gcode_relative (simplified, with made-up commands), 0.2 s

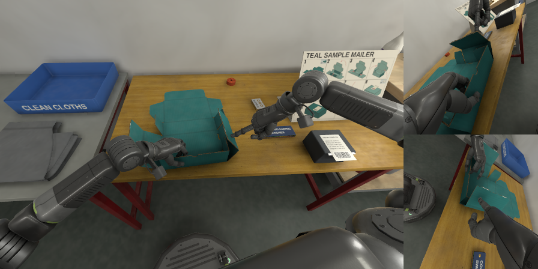R 369 -346 110, -13 -21 -97, 49 83 -25, 0, tips 31 81 91, 32 149 88, 5 40 64, -9 37 59, -21 37 55. L 408 -45 38, -3 -19 -98, -55 82 -15, 0, tips 33 -48 119, 25 -57 121, 5 -40 110, -12 -105 122, -28 -103 103. Base. Head -17 48. Camera 95 -25 573, 60 -20 -78, -30 -95 2

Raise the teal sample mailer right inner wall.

T1 G91 G1 X-7.0 Y-35.8 Z-14.3 A1.2 B-0.8 C-0.2 S0.0
T1 M100 (index) -9.1 -1.0 2.5
